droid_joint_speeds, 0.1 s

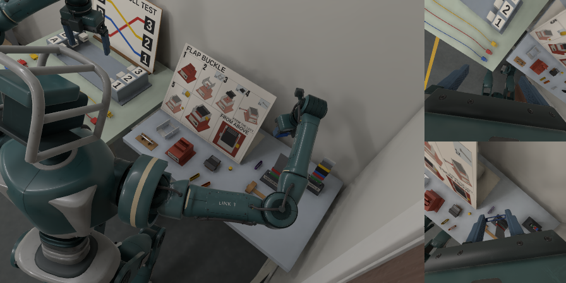R joints 104 84 -84 83 -81 93 -29, 441 -528 216, 29 17 -94, 50 -87 0, 43. L joints 119 31 -81 85 115 -115 62, 433 145 361, 0 0 -100, 0 -100 0, 110. Torso joints 322. Base. Camera -277 -399 1011, 60 9 -80, 28 -95 11

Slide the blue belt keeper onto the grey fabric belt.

[0.00, 0.48, 0.12, 0.81, -0.45, -0.21, 1.39, 0.65, 0.00, 0.00, 0.00, 0.00, 0.00, 0.00, 0.00, 0.00, 0.000, 0.000, 0.000, 0.00]
